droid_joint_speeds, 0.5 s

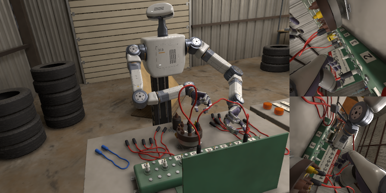R joints 44 8 -85 102 -37 -91 5, 538 34 191, 77 -60 -22, 63 77 8, 25, tips 15 27 124, 24 66 125, 7 67 125, -10 40 66, -22 39 59. L joints 40 40 -61 83 8 2 -32, 702 152 133, 97 0 -25, -2 100 -7, 33, tips 15 -23 124, 24 -71 125, 7 -71 126, -10 -40 66, -21 -39 60. Torso joints 821. Base. Camera 1392 -435 674, -91 18 -37, 23 97 -9

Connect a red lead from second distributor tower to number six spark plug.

[-0.04, 0.21, 0.27, 0.41, 0.67, 0.11, -0.16, 0.74, 0.000, 0.000, 0.000, 0.000, 0.000, 0.000, 0.000, 0.000, 0.000, 0.000, 0.000, 0.000, 0.000, 0.000, 0.000, -0.34, 0.27, 0.19, 0.66, -0.02, -0.33, 0.04, 0.66, 0.000, 0.000, 0.000, 0.000, 0.000, 0.000, 0.000, 0.000, 0.000, 0.000, 0.000, 0.000, 0.000, 0.000, 0.000, -0.001, 0.000, 0.000, 0.000]
